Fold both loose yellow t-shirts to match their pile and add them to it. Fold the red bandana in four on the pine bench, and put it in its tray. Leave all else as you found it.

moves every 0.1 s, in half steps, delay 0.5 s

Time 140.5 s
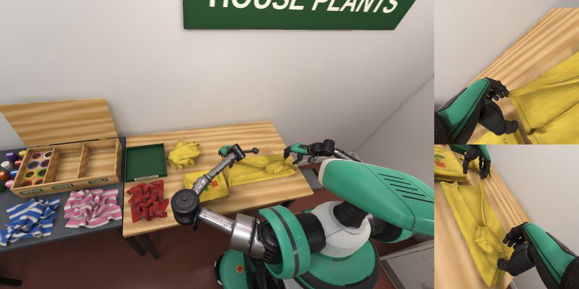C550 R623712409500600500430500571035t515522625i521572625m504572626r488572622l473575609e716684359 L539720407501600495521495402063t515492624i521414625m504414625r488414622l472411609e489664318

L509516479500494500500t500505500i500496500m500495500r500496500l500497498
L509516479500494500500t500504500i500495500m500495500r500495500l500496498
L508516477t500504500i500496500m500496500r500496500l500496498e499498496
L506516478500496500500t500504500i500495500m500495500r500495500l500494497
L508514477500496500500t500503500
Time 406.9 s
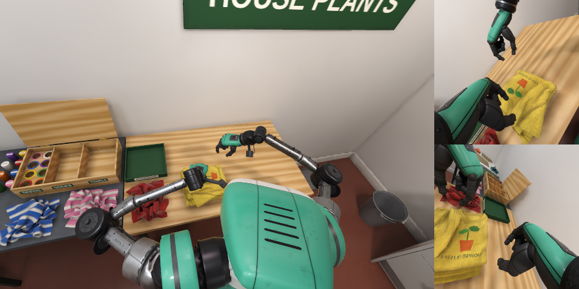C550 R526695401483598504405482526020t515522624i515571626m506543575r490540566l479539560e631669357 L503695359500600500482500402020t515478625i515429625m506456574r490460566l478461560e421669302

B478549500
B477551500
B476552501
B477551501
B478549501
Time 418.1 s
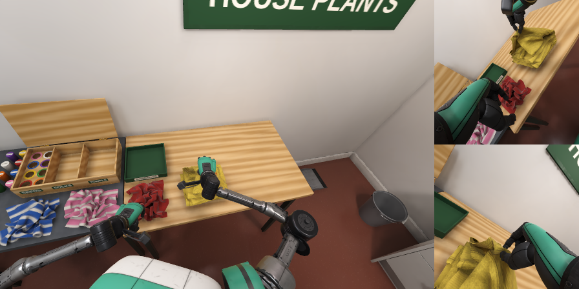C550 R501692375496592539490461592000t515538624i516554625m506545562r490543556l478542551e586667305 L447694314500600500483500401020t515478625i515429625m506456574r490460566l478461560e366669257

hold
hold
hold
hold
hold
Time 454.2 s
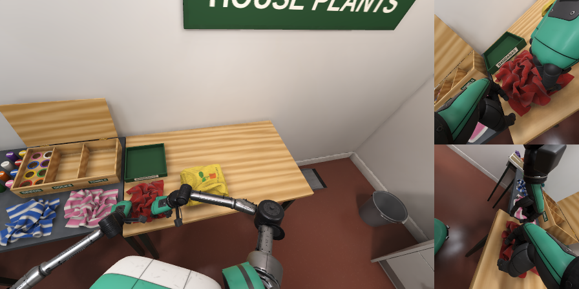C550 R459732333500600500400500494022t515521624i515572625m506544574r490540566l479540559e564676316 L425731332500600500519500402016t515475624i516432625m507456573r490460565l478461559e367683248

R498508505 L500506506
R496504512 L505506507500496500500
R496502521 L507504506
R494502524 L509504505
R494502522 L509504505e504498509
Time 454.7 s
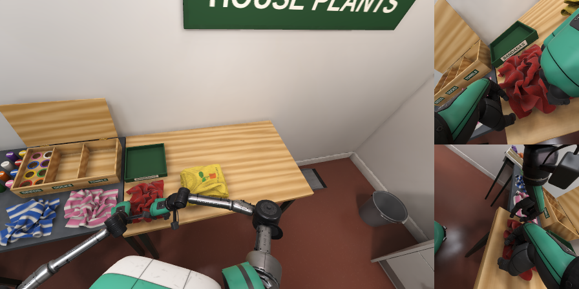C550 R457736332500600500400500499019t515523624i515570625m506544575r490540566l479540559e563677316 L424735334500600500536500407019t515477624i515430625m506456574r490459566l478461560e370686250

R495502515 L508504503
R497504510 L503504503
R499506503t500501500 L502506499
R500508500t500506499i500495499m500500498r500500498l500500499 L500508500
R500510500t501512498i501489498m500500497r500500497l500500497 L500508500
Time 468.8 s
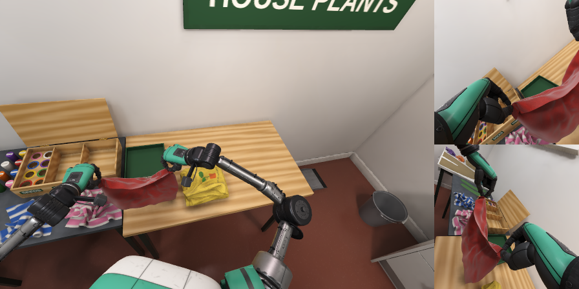C550 R470661354477597511413474541000t516540622i517554623m507545563r490543556l478541551e576653313 L412661338497594534508534406000t516459623i517445624m507455563r489457556l478458551e360662245

hold
hold
hold
hold
hold
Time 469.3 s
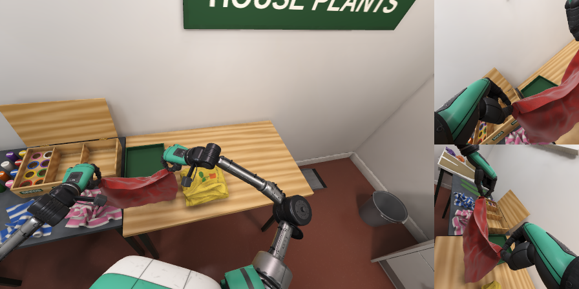C550 R470661354477597511413474541000t516540622i517554623m507545563r490543556l478541551e576653313 L412661338497594534508534406000t516459623i517445624m507455563r489457556l478458551e360662245

hold
hold
hold
hold
hold
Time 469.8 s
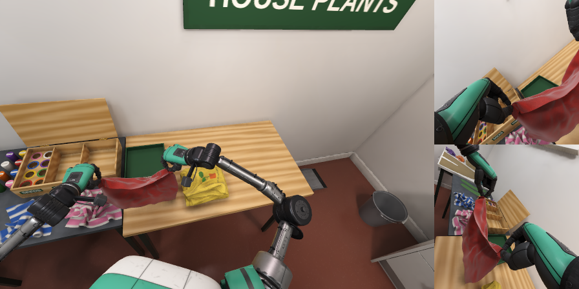C550 R470661354477597511413474541000t516540622i517554623m507545563r490543556l478541551e576653313 L412661338497594534508534406000t516459623i517445624m507455563r489457556l478458551e360662245

R500490500503502503500 L498490501504500500500
R503480501506504509500 L496482501509502501500
R503470503506506510500 L496476500512502502500
R503468503504506511500e510492494 L496472500512500502500
R502462506506506510500e507488495 L494468502511500500500e497490493
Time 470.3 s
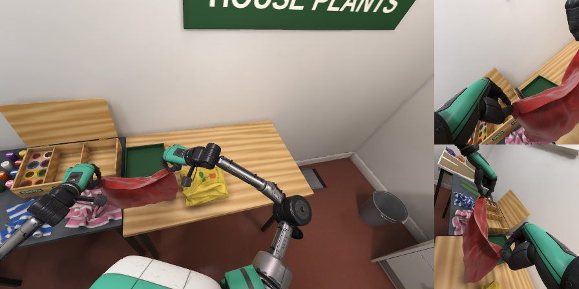C550 R470661354477597511413474541000t516540622i517554623m507545563r490543556l478541551e576653313 L412661338497594534508534406000t516459623i517445624m507455563r489457556l478458551e360662245

R503462507506506510500e505490496 L493468505511502500500
R501458508506506510500e503490497 L491464506511502500500
R500458506504506511500 L493464503512502502500
R502454506506504510500 L491460504512500502500
R502456506506504509500 L491462504512500502500
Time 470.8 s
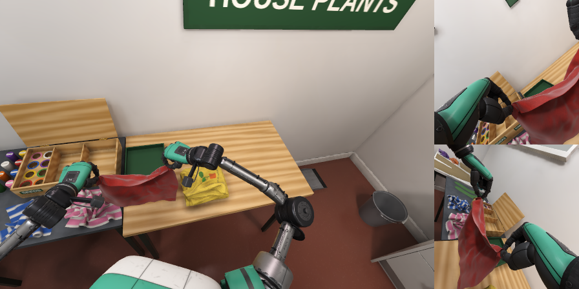C550 R470656354471594515416467543000t516540622i517554623m507545563r490543556l478541551e578652312 L411657339497591540507541409000t516459623i517445624m507455563r489457556l478458551e359661244

R503456507506506510500 L491460506511500500500
R501458508506506510500 L493462505511502500500
R500458506506506510500 L493464505511502500500
R502460506506506510500 L493466503512502502500
R502462506506506510500 L493468503512500502500
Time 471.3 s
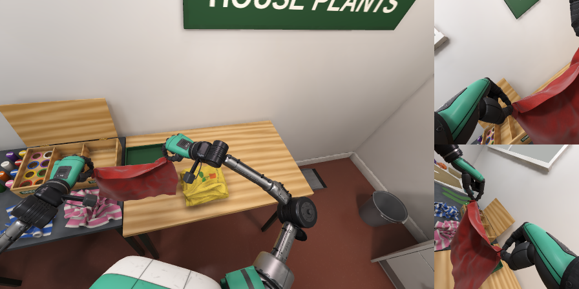C550 R471645356464591522421458545000t516540622i517554623m507545563r490543556l478541551e579650311 L410648340497587549506549413000t516459623i517445624m507455563r489457556l478458551e359659242

R501468504506504510500 L494470502512500502500
R501472504506504510500 L496474501511500500500
R501476504504504509500 L496480501511502500500
R501484502502504506500 L496488501
hold
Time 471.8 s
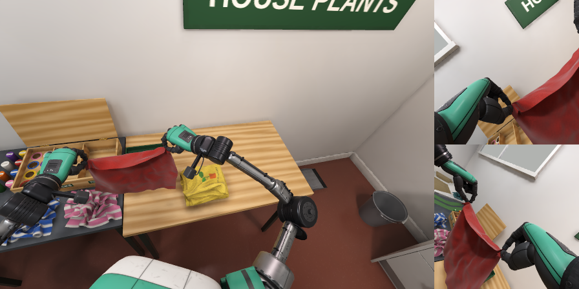C550 R471635359457586529428449546000t516540622i517554623m507545563r490543556l478541551e579649311 L408638342497582557504557418000t516459623i517445624m507455563r489457556l478458551e359658242

hold
hold
R502500499
hold
hold
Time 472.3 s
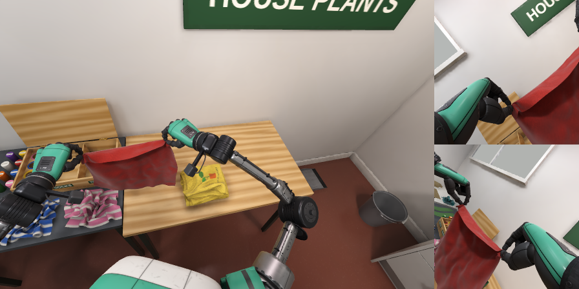C550 R471628360452581534434441547000t516540622i517554623m507545563r490543556l478541551e579648311 L406632343497577564504564423000t516459623i517445624m507455563r489457556l478458551e359658241

hold
hold
hold
hold
hold
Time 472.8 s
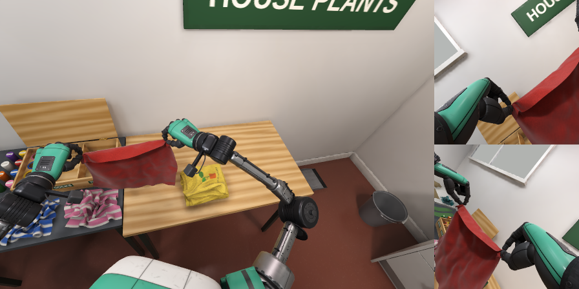C550 R471628360452581534434441547000t516540622i517554623m507545563r490543556l478541551e579648311 L406632343497577564504564423000t516459623i517445624m507455563r489457556l478458551e359658241

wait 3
B500498500
B500493500
B500487500
B500480500
B501473500
B501466500
B501461500
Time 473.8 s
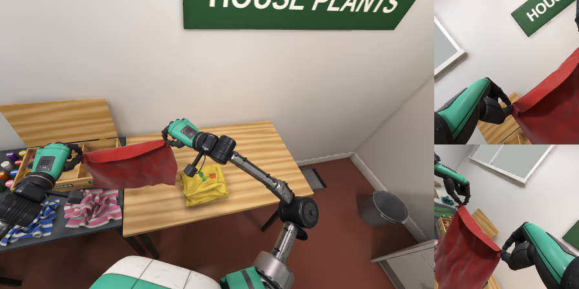C550 R471628360452581534434441547000t516540622i517554623m507545563r490543556l478541551e579648311 L406632343497577564504564423000t516459623i517445624m507455563r489457556l478458551e359658241

B501456500
B501451500
B501446500
B501442500
B501438500
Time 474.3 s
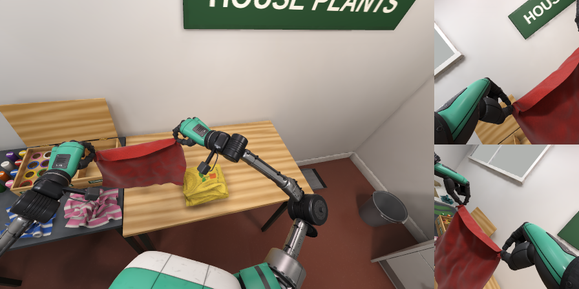C550 R481628363452581534434441547000t516540622i517554623m507545563r490543556l478541551e590648314 L417632346497577564504564423000t516459623i517445624m507455563r489457556l478458551e369658244

B501435500
B501433500
B502432500
B501430499
B501430499
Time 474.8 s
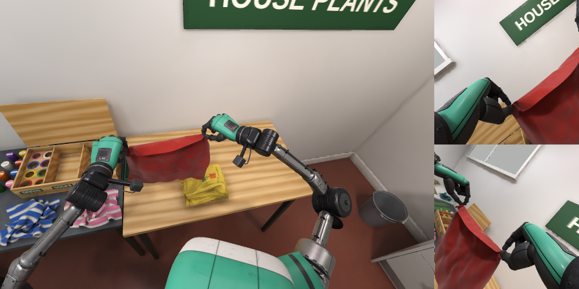C550 R506628370452581534434441547000t516540622i517554623m507545563r490543556l478541551e614648321 L441632353497577564504564423000t516459623i517445624m507455563r489457556l478458551e394658251

B501430500
B502431500
B502432500
B501434500
B501437500
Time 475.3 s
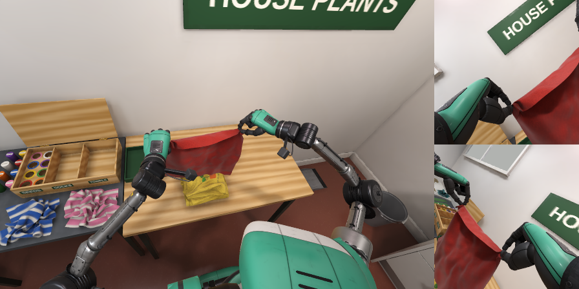C550 R539628379452581534434441547000t516540622i517554623m507545563r490543556l478541551e647648331 L474632362497577564504564423000t516459623i517445624m507455563r489457556l478458551e426658261

B501440500
B501445500
B501449500
B501454500
B501459500
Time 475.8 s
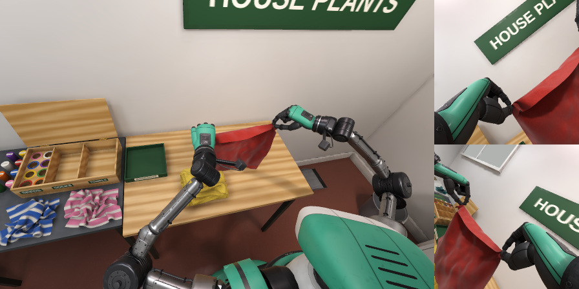C550 R572628389452581534434441547000t516540622i517554623m507545563r490543556l478541551e680648340 L508632372497577564503564423000t516459623i517445624m507455563r489457556l478458551e460658271

B501465500
B501471499
B500477500
B500484500
B500491500
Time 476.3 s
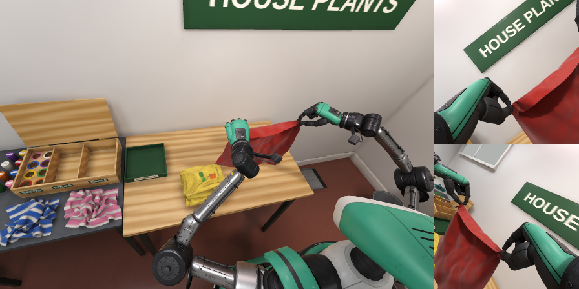C550 R599628397452581534434441547000t516540622i517554623m507545563r490543556l478541551e707648348 L535632380497577564503564423000t516459623i517445624m507455563r489457556l478458551e486658278

hold
hold
hold
hold
hold
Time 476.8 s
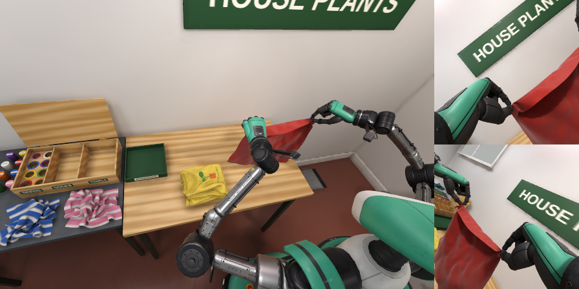C550 R613628401452581534434441547000t516540622i517554623m507545563r490543556l478541551e720648351 L548632384497577564503564423000t516459623i517445624m507455563r489457556l478458551e500658282

hold
hold
hold
hold
hold
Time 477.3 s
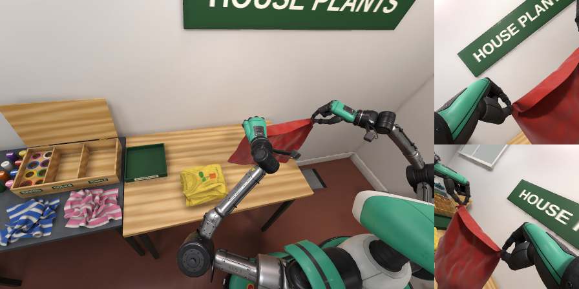C550 R613628400452581534434441547000t516540622i517554623m507545563r490543556l478541551e721648352 L548632384497577564503564423000t516459623i517445624m507455563r489457556l478458551e501658282

hold
hold
hold
hold
hold
